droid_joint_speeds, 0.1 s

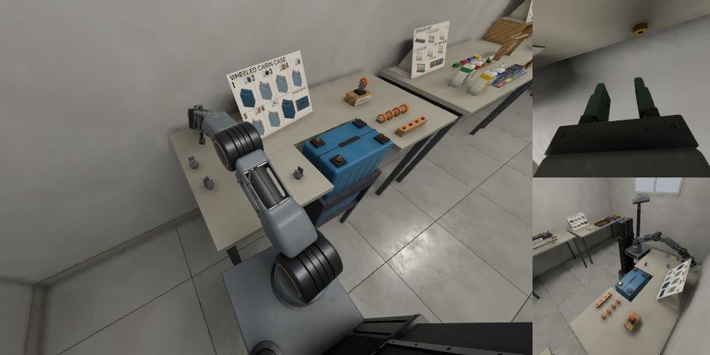R joints -7 56 58 -68 18 -102, 815 43 97, 85 -18 -50, 21 98 1, 40. Torso joints 389. Base. Head -27 52. Camera 6 132 609, 55 -28 -79, -46 -89 0

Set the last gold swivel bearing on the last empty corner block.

[-0.07, 0.88, -1.29, 1.07, 0.10, -1.18, 0.57, 0.000, 0.000, 0.000, 0.00, 0.00, 0.00]
